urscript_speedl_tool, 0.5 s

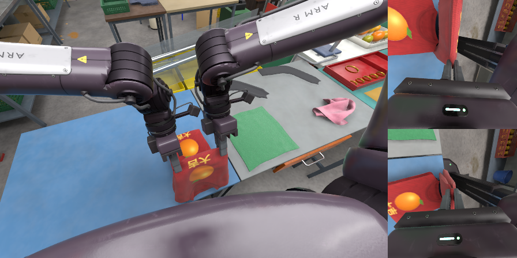R 84 405 194, 18 88 -44, 32 -47 -82, 8. L -48 405 143, 21 88 -43, 30 -47 -83, 5. Base. Camera 623, 0 83 56, 100 0 0

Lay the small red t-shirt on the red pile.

speedl(in_tool([0.000, -0.107, 0.026, -0.02, 0.00, 0.00]), a=5) # right
rq_move(236) # right
speedl(in_tool([-0.004, -0.108, 0.028, -0.02, 0.00, 0.00]), a=5) # left
rq_move(248) # left
set_base([0.000, 0.000, 0.000])
